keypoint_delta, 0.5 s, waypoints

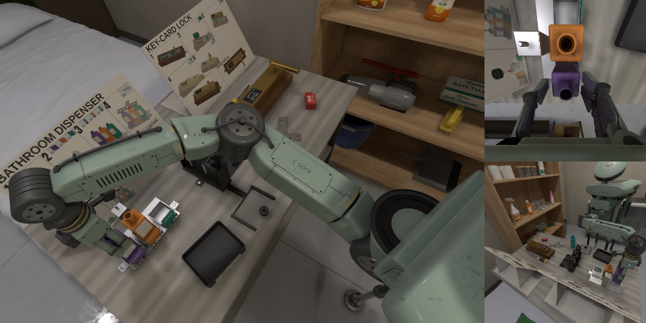R -366 603 190, 0 100 0, 84 0 -54, 58. Base. Camera 1509, -7 83 55, 100 9 0

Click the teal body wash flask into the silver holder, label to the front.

R554438531487500509513501491 B500499500
